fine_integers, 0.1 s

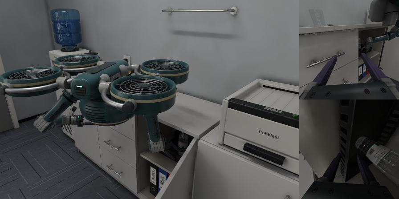R 277 -304 487, 34 -56 -75, 73 -34 59, 51. L 198 196 700, 50 -86 -11, -86 -51 2, 80. Camera -889 -497 1357, 88 28 -38, 30 -95 0
27708,-30400,48669,21230,11727,363,5064,19803,19626,70040,16899,-9487,15037,8000

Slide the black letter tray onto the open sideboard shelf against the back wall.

28021,-30562,48668,21219,11716,374,5043,19866,19585,70043,16895,-9488,15042,8000
